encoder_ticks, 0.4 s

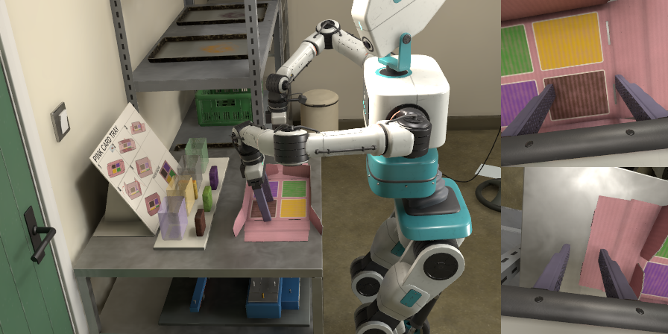R joints 113 52 -123 114 -83 71 -128, 416 -250 41, 0 1 -100, -7 100 1, 50. L joints 94 19 -107 84 107 -80 62, 442 70 16, -20 0 -98, -1 100 0, 104. Torso joints 321. Base. Camera 279 1680 1003, 11 -88 -46, -99 -9 -7
3330,2645,646,3340,1105,2852,593,50,3123,2261,832,3005,3260,1133,2756,104,321,0,0,2048

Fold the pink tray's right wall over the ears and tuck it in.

3311,2709,625,3326,1071,2847,510,50,3113,2257,827,2999,3258,1136,2750,104,321,0,0,2048
